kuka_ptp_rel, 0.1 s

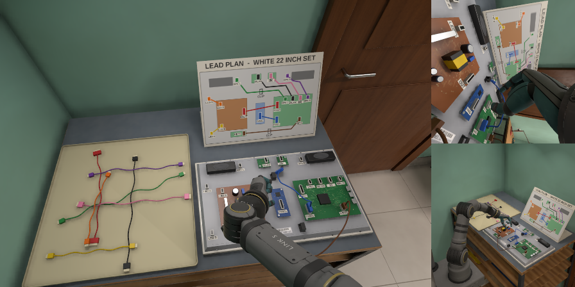R joints -35 25 -3 98 -66 59 64, 528 107 961, 3 -62 -78, 99 -9 11, 17, tips 12 19 104, 13 59 105, 5 37 63. Torso joints 503. Base. Camera 255 290 1601, 58 -7 -81, -12 -99 0

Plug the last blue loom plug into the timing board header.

PTP_REL {A1 0.82, A2 0.30, A3 -0.12, A4 -1.49, A5 2.16, A6 0.43, A7 1.14}
GRIP(15.5)
SET_thumb({thumb_x 0.0, thumb_y -0.9, thumb_z 0.1})
SET_index({index_x -1.0, index_y -1.5, index_z 0.1})
SET_middle({middle_x -1.0, middle_y -0.2, middle_z 0.5})
